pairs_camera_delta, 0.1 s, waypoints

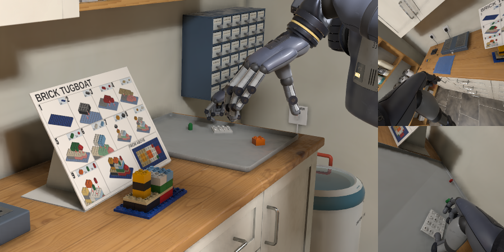R 114 -12 2133, -2 96 27, -99 1 -11, 32, tips 16 14 109, 15 80 109, 6 43 74, -10 40 66, -21 39 60. L 128 -28 1088, -2 96 27, 98 -3 20, 96, tips 15 12 123, 21 -106 124, 4 -106 125, -13 -107 122, -28 -104 102. Camera 589, 2 -96 -27

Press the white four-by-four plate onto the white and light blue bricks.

R: position x=-1 y=+22 z=+6 rotation rx=+0.0 ry=+0.1 rz=+0.1 thumb thumb_x=+0 thumb_y=+0 thumb_z=+0 index index_x=+0 index_y=+0 index_z=+0 middle middle_x=+0 middle_y=+0 middle_z=-1 ring ring_x=+0 ring_y=+0 ring_z=-1 little little_x=+0 little_y=+0 little_z=+0 | L: position x=+0 y=+0 z=+0
